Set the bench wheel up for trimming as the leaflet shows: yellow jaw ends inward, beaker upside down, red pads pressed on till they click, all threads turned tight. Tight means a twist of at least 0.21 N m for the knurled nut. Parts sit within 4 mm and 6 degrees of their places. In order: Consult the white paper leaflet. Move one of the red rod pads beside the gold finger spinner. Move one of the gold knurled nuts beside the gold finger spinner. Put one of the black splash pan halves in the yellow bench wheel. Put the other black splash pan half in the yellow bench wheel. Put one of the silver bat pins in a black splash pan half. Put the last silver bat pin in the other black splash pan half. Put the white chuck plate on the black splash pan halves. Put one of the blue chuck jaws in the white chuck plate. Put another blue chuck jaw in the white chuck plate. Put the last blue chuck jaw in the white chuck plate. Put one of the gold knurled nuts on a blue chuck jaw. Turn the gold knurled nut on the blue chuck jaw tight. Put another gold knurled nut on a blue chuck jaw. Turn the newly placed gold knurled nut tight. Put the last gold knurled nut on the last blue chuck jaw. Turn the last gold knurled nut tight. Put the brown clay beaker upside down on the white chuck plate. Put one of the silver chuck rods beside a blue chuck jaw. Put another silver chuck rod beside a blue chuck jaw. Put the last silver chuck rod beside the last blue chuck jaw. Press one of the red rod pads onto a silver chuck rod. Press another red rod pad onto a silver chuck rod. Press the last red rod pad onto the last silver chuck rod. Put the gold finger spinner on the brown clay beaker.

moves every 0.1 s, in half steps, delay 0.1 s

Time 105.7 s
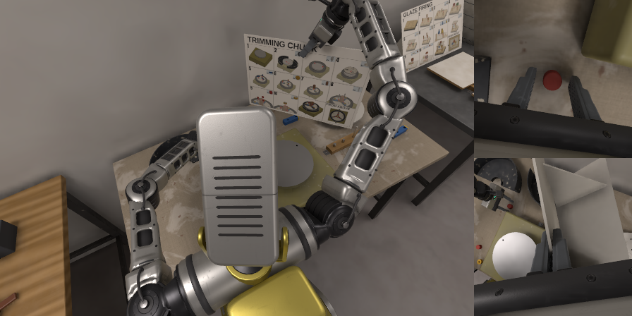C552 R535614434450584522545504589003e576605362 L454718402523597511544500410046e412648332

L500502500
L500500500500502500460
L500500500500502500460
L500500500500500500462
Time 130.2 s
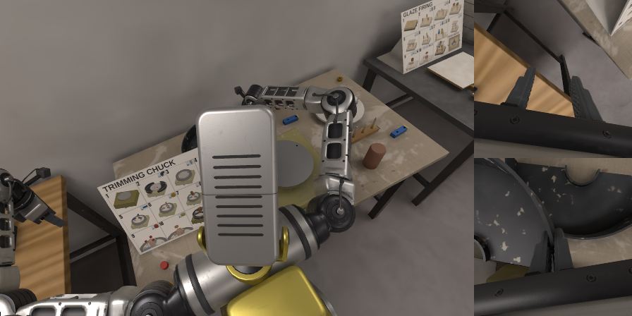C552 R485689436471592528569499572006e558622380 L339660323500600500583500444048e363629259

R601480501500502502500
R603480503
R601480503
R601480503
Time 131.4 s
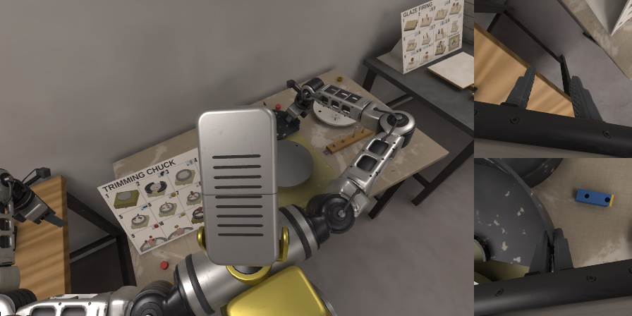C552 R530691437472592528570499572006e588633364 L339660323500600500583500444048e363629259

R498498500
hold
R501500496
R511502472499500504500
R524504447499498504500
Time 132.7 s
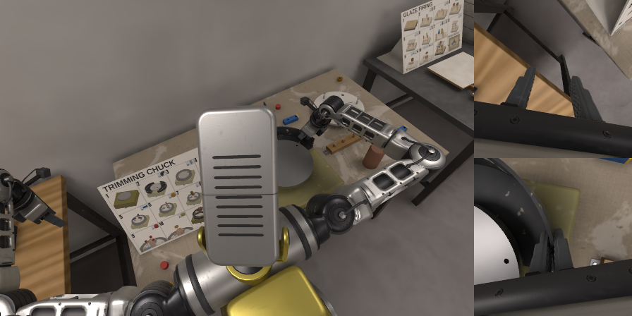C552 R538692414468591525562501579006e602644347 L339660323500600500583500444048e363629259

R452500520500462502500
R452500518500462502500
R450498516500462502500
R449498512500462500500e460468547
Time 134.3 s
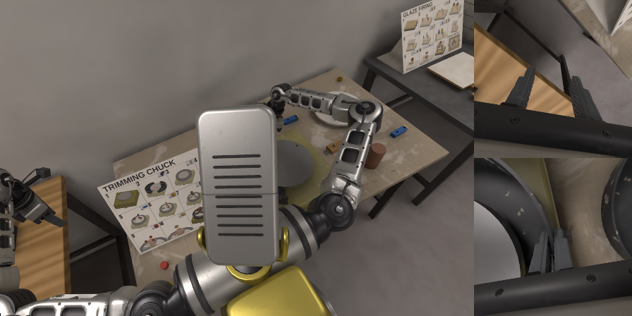C552 R496692412464591480452501588006e568630377 L339660323500600500583500444048e363629258

R463500464498462500500
R467500464498464500500
R485500478498476500500
R503502494498488500500
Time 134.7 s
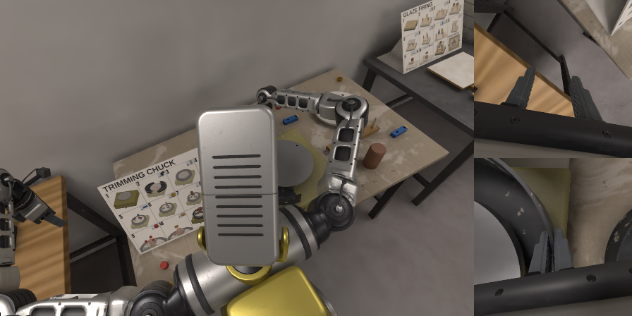C552 R488692405471591471429500571006e562630380 L339660323500600500583500444048e363629259

R510504503
R508506503
R504502501498500498500
hold
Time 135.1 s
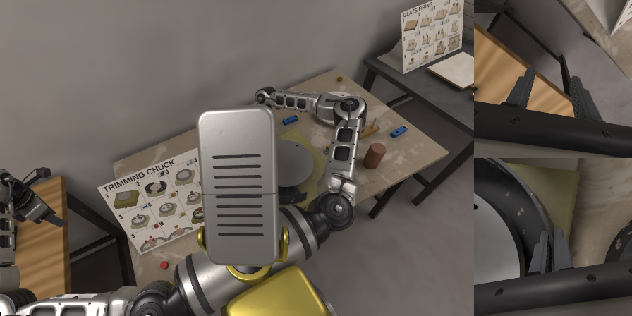C552 R490693406472591470428500569006e563630380 L339660323500600500583500444048e363629259

hold
R500500500500500500516
hold
hold
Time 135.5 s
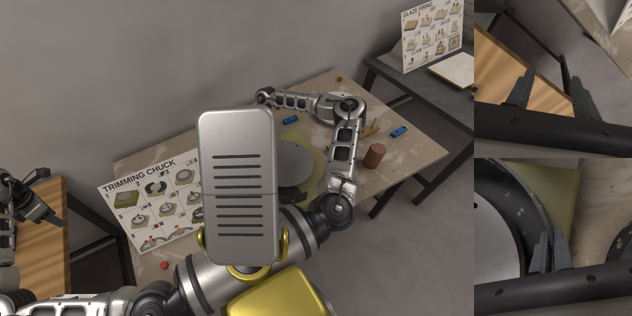C552 R490693406472591470427500569021e563630380 L339660323500600500583500444048e363629259

hold
R500498500
R502478500
R500456500
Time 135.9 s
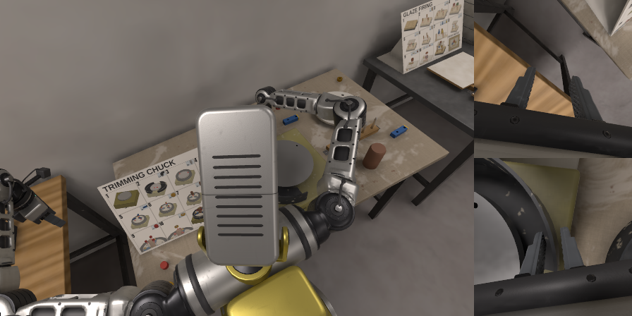C552 R490691406472591470427501569022e563630380 L339660323500600500583500444048e363629258

R500446500
R500446500
R500446500e499474494
R500450500
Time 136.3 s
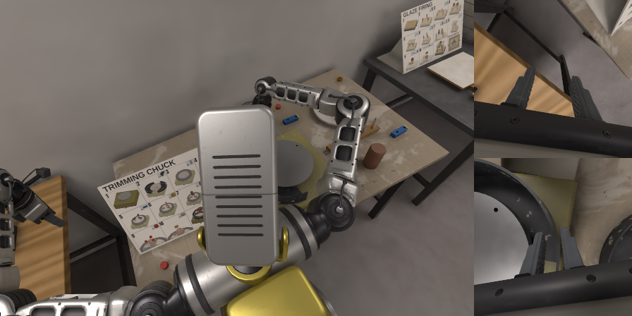C552 R490680406472591470427501569022e563625379 L339660323500600500583500444048e363629258

R500468500
hold
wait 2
R500498500 L500498500
Re500504498 Le500506504
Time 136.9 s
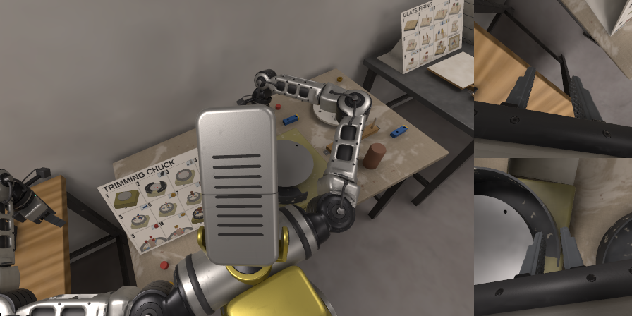C552 R490676406472591470427501569022e563624378 L339660323500600500583500444048e363629258

Re500512498 Le501512506
Re498518498 Le501518510
Re498520496 Le503520510
R500500500e498522496 Le503520510
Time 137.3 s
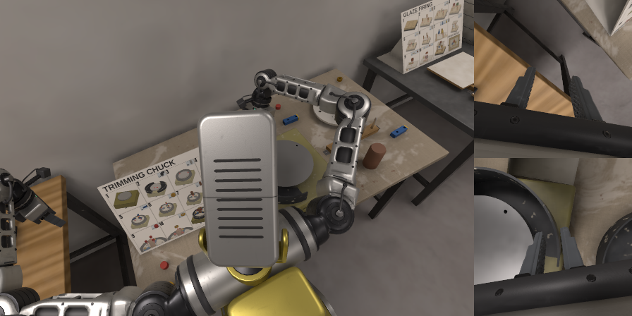C552 R490676406472591470427501569022e562627378 L339660323500600500583500444048e364632260

Re498520498 L500500500e503518510
Re498514498 Le501514508
R500502500 L500502500
hold
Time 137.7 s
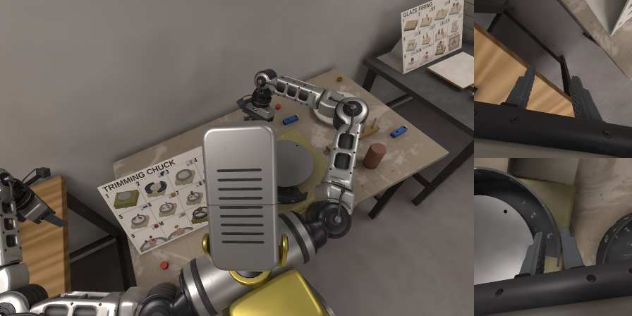C552 R490675406472591470427501569022e562630378 L339660323500600500583500444048e364635262

R500500500
R500500500
hold
hold
R500504514503530496506
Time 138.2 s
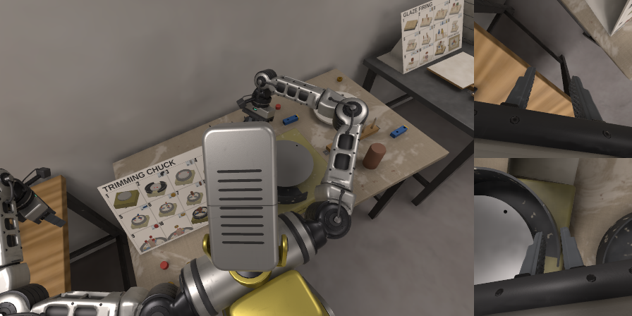C552 R490676406472591470427501569022e562630378 L339660323500600500583500444048e364635262

R502508530505562493500
R503510538507574491500
R505510540505576491500
R505510538503576492500e509484489
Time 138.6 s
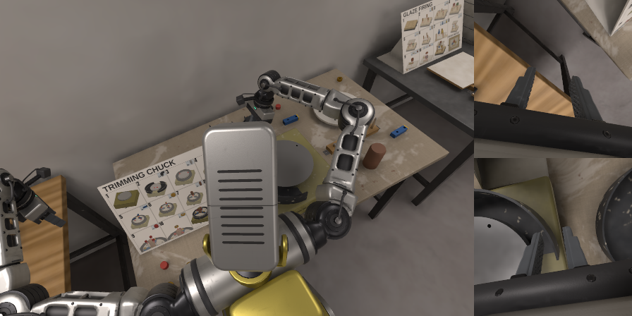C552 R491677413468594488469501595028e566629376 L339660323500600500583500444048e364635262

R507510537503574492500
R506510535501574490500
R508510535499576490500
R508508535499576490500
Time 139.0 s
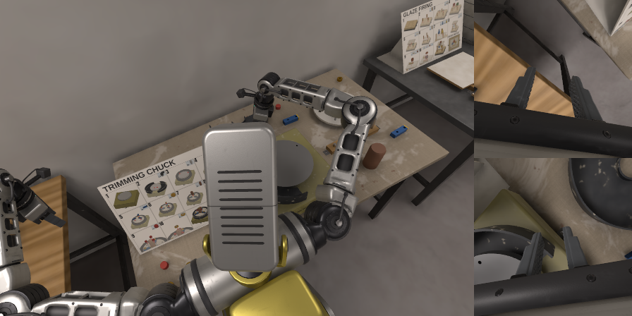C552 R492680421473596506523501597028e565625374 L339660323500600500583500444048e364635262

R508508535497574490500
R508510533495574491500e471494508
R510510531493576491500e469498510
R510510531493576493500e469508514
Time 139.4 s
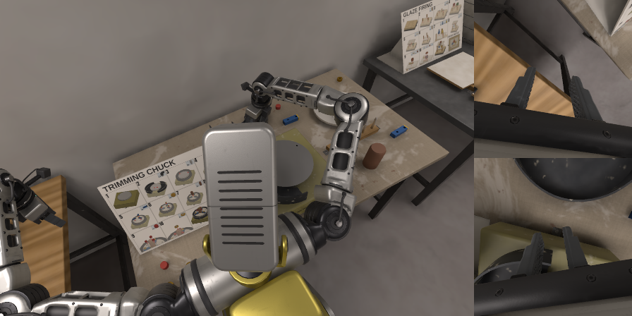C552 R494682428486598514571501570028e559624376 L339660323500600500583500444048e364636262

R510508529493574495500
R510510529491574495500
R508508529491576495500
R506510530492576497500
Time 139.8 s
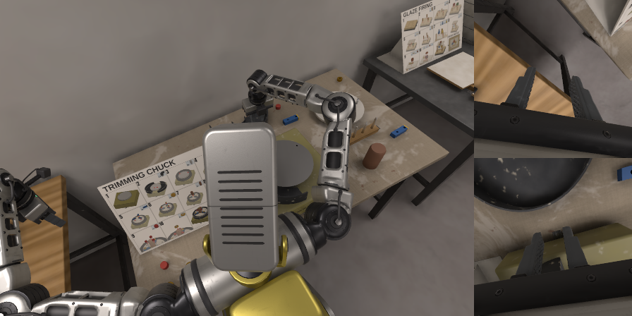C552 R496683434497599512597500522028e551624379 L339660323500600500583500444048e364636262

R507510527490574499500e460518515
R507508527490574501500e464524515
R505510528490574503500e461520511
R503510528492574503500
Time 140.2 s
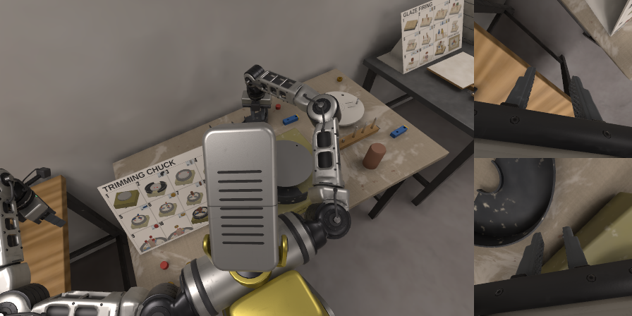C552 R497685440501600505595500468028e542628381 L339660323500600500583500444048e364636262

R503516526492572503500
R502532520494556503500
R504550514496538502500
R501572508498518502500
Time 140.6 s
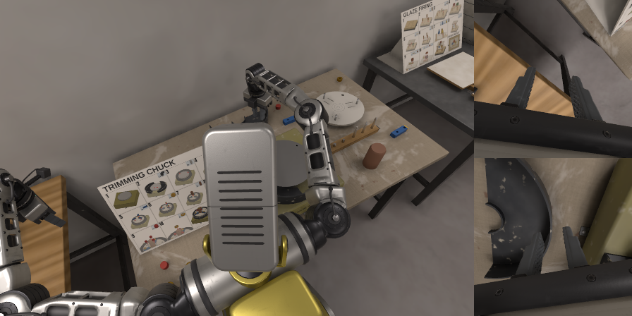C552 R498692444500600500573500432028e536634383 L339660323500600500583500444048e364636262

R500580504
R500556500500500500500
R500520500
hold
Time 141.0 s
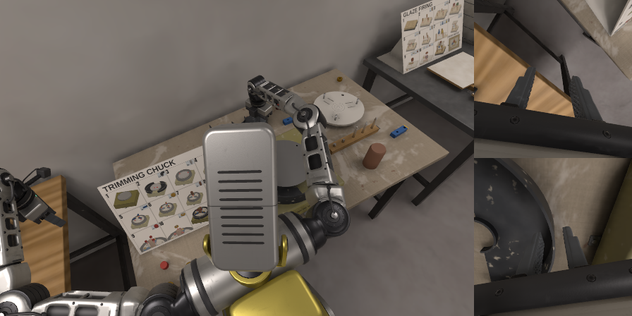C552 R498703445500600499571500430028e536639385 L339660323500600500583500444048e364636262

hold
R500520502
R500540502502498500500
R500552504 L500500500
R502548504
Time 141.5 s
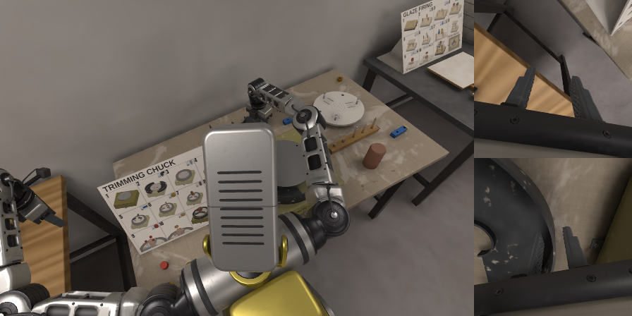C552 R498709445500600500572500431028e536642385 L339660323500600500583500444048e364636262

R500534502
R500520500500500500472
hold
hold
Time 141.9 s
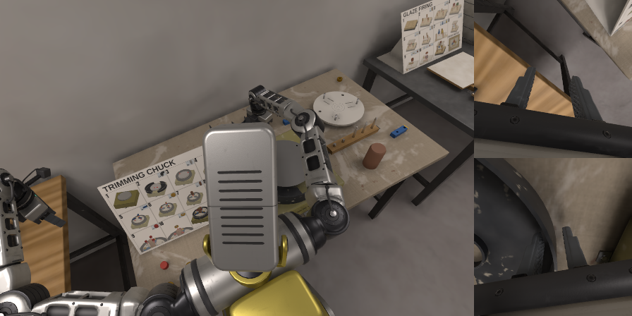C552 R498715446500600500572500431005e535645385 L339660323500600500583500444048e364636262

hold
R500494500
R500456500
R500412502
R498386502
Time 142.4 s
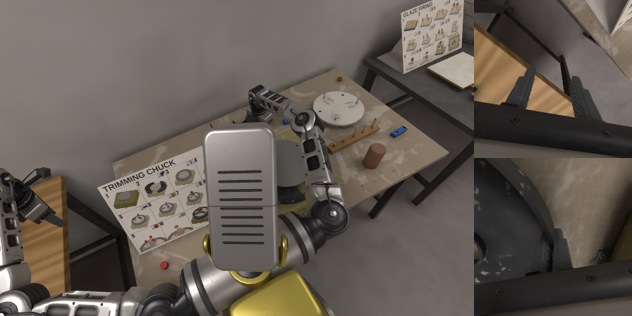C552 R498709446500600500572500431005e536641385 L339660323500600500583500444048e364636262

R498386500
R498388500
R502390500
R512404497500496500500
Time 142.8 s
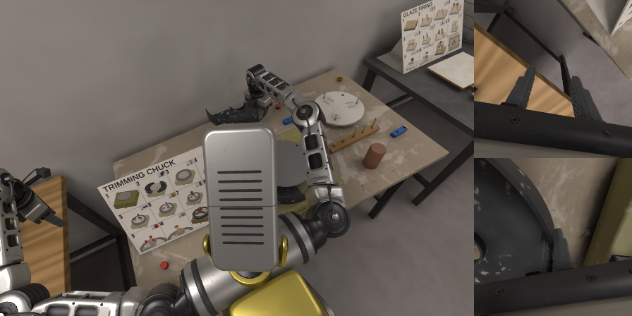C552 R498685446500600500572500431005e533632383 L339660323500600500583500444048e364636262

R523422491500490500500
R544450484500474502500
R566476480500458502500e585470485
R580496476500450502500e598478482
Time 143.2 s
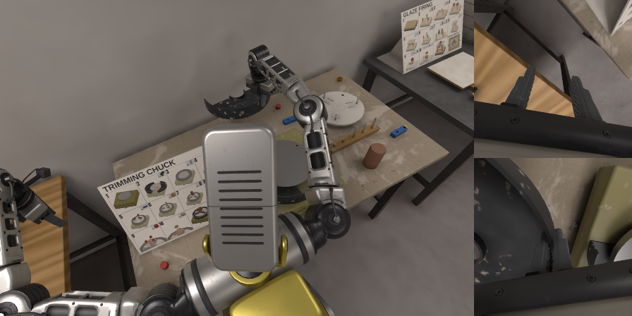C552 R505671443500600500581500441005e543625380 L339660323500600500583500444048e364636262

R583502471500448500500
R585506471500448500500
R585504471500448500500
R585504471500448502500
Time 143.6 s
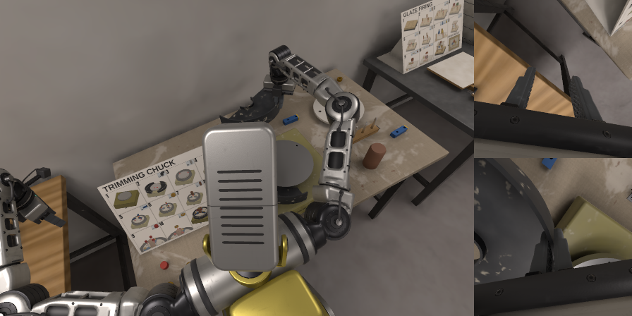C552 R523672437500600500597500477005e563625375 L339660323500600500583500444048e364635262

R585504471500448502500
R585506471498448500500
R585504471498448500500
R585504471498448500500
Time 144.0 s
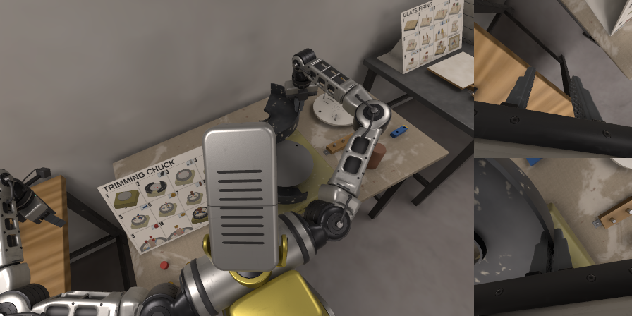C552 R542673431500600500599500516005e579629368 L339660323500600500583500444048e364635262

R585504471500450500500
R585506471500450500500
R583506471498448500500
R573514475498450500500
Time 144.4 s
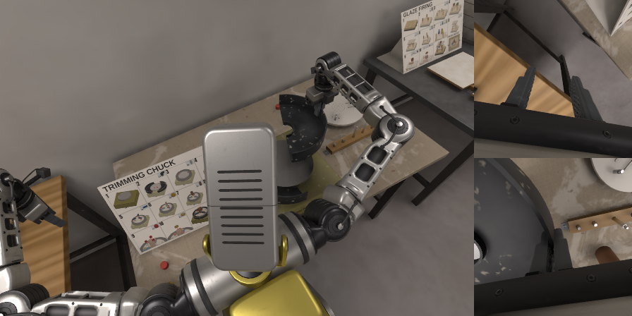C552 R560675425500600501586500552005e591637360 L339660323500600500583500444048e364635262

R558524481498458500500
R541538487498474500500
R523552491
R509562495
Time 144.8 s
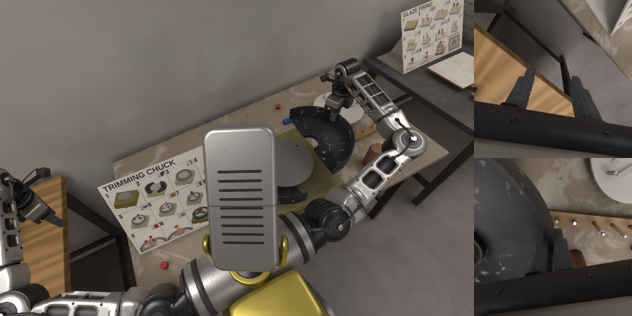C552 R571681421500600500569500572005e596643355 L339660323500600500583500444048e364635262

R504562498
R500540500
hold
hold
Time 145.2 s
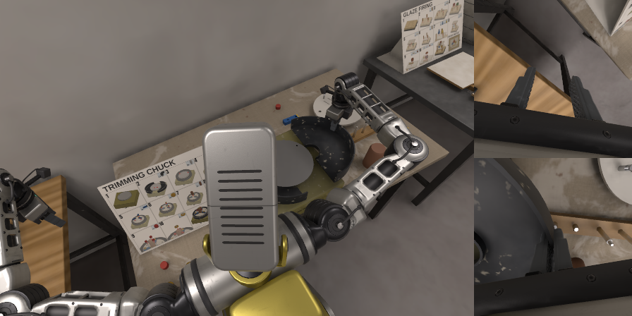C552 R572692421500600500570500572005e597646354 L339660323500600500583500444048e364635262

hold
hold
R474502489500496502500
R449504476500492502500
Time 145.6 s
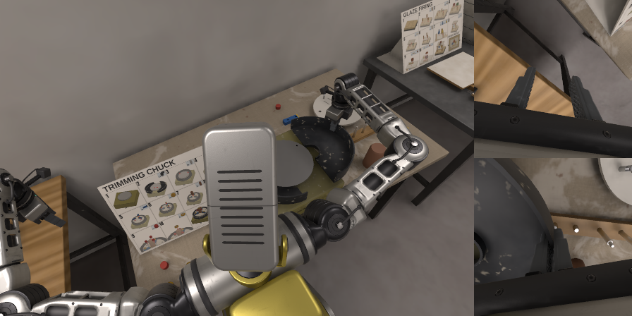C552 R570692420500600500569500573005e597646354 L339660323500600500583500444048e364635262

R438504471
R438502471498496500500
R440502471
R440500469
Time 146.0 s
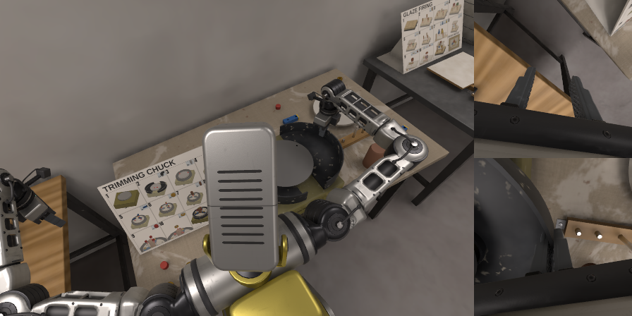C552 R557693414500600500566500575005e597646355 L339660323500600500583500444048e364635262

R440500471
R444500473
R459502479
R474502487
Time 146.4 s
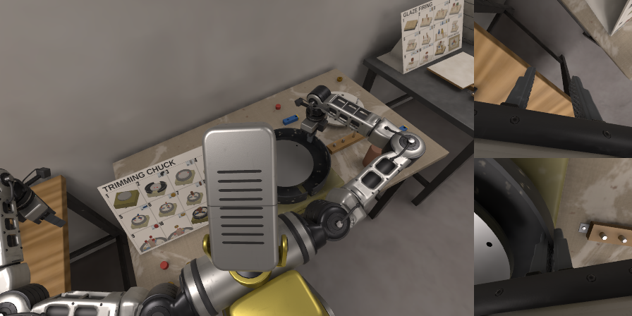C552 R546693409500600500566500575005e595645356 L339660323500600500583500444048e364635262

R487504494
R494504497
hold
R498500498
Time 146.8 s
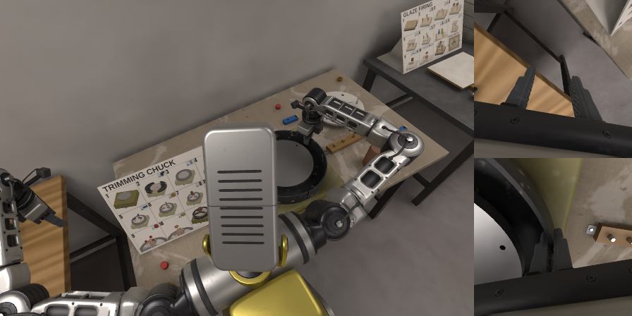C552 R544694408500600500566500575005e595644357 L339660323500600500583500444048e364635262

hold
hold
R500502500500500500517 L500480500
R500498500 L500464500e507472509
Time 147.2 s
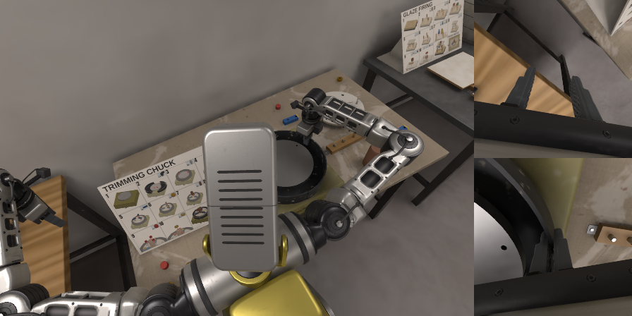C552 R544694408500600500566500575019e595645357 L339659322500600500583500444048e364635262

R502480500e500490498 L502470500e507474505
R500458500
R498446500
R500448500
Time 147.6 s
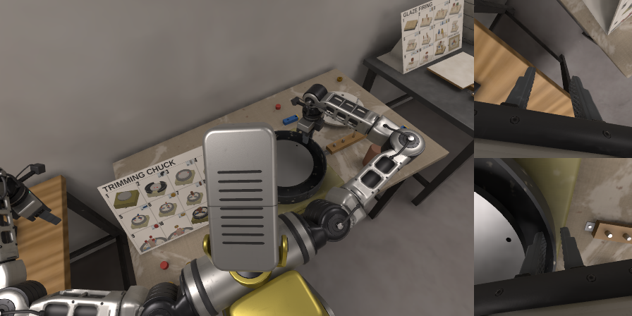C552 R544687408500600500566500575022e594642357 L339655322500600500583500444048e365632263

R502448500
R500446500
R500448500
R500452500
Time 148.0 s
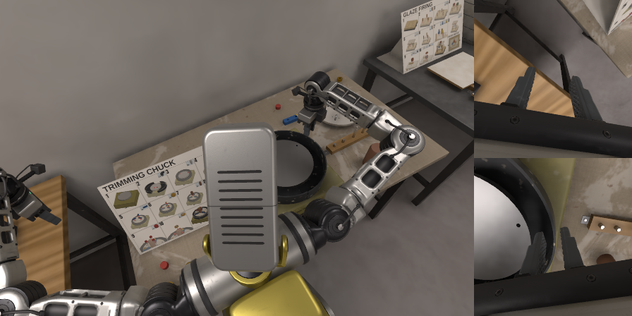C552 R544675408500600500566500575022e593639358 L339655322500600500583500444048e365632263

R500470500
hold
hold
hold
R500500500 B496500500
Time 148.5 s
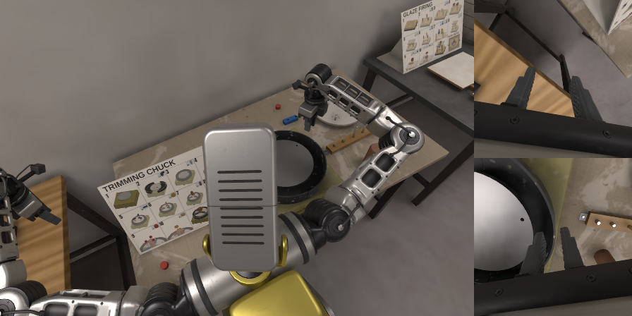C552 R544672408500600500566500575022e592638358 L340655322500600500583500444048e365632263

B484500500
B471500500
B466500500
B475500500
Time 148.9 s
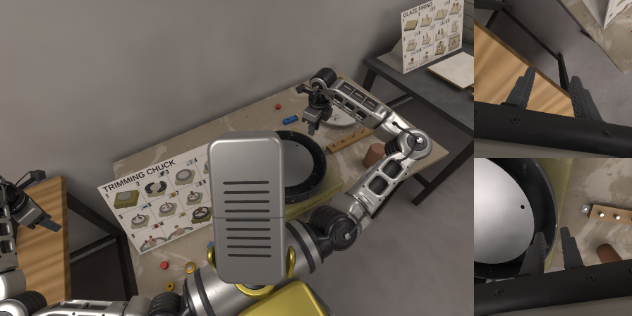C552 R548671399500600500566500575022e596638350 L344655313500600500583500444048e369632254

B489500501
R499502504 B494500505
B489500511
B479500518
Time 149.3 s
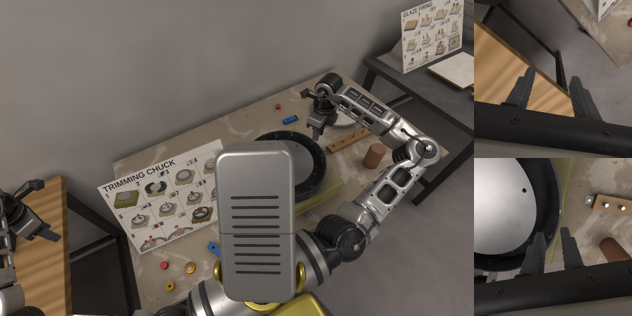C552 R548672395500600500565500576022e597638347 L345655307500600500584500445048e372632247

B469499524
L500500498 B461499530
R500498500 B455499535
R498498500 B449498541
